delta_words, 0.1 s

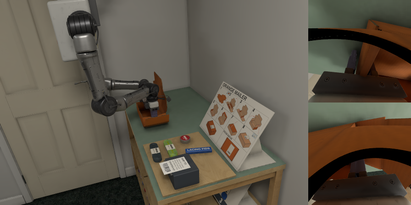R -67 654 1258, 1 100 1, 23 0 -97, 0. L -127 705 1489, -2 100 9, 22 9 -97, 19. Base. Camera 727, -4 41 91, 99 10 0

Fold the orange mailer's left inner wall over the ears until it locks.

R left 4 up 16 near 4 tipaway 1 open 40 L left 2 down 12 away 1 tipaway 1 close 1 B500500500
